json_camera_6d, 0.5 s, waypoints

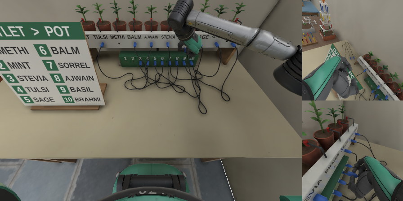R 164 -237 511, -13 13 98, 99 7 12, 2, tips 18 36 106, 18 59 108, 7 45 62, -10 43 55, -22 42 50. L -285 -256 171, 48 -11 87, 87 17 -46, 14, tips 17 -26 106, 17 -68 108, 6 -43 74, -10 -40 66, -21 -39 59. Base. Head 0 43. Camera 408, 0 -57 -82
{"right": {"position": [0.164, -0.237, 0.511], "rotation": [0.049, -0.989, 0.142, 0.991, 0.066, 0.119], "gripper": 0.002, "thumb": [0.018, 0.036, 0.106], "index": [0.018, 0.059, 0.108], "middle": [0.007, 0.045, 0.062], "ring": [-0.010, 0.043, 0.055], "little": [-0.022, 0.042, 0.050]}, "left": {"position": [-0.285, -0.256, 0.171], "rotation": [0.093, -0.980, -0.176, 0.873, 0.166, -0.459], "gripper": 0.014, "thumb": [0.017, -0.026, 0.106], "index": [0.017, -0.068, 0.108], "middle": [0.006, -0.043, 0.074], "ring": [-0.010, -0.040, 0.066], "little": [-0.021, -0.039, 0.059]}, "base": [0.000, 0.000, 0.000], "head": [0.001, 0.750]}

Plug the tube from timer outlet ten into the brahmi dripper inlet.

{"right": {"position": [0.167, -0.248, 0.518], "rotation": [0.047, -0.989, 0.141, 0.991, 0.065, 0.120], "gripper": 0.000, "thumb": [0.019, 0.040, 0.103], "index": [0.019, 0.053, 0.105], "middle": [0.007, 0.045, 0.063], "ring": [-0.010, 0.043, 0.055], "little": [-0.021, 0.041, 0.052]}, "left": {"position": [-0.284, -0.256, 0.171], "rotation": [0.093, -0.980, -0.176, 0.873, 0.165, -0.459], "gripper": 0.016, "thumb": [0.017, -0.026, 0.106], "index": [0.017, -0.068, 0.108], "middle": [0.006, -0.044, 0.074], "ring": [-0.010, -0.040, 0.066], "little": [-0.021, -0.040, 0.059]}, "base": [0.000, 0.000, 0.001], "head": [0.000, 0.749]}
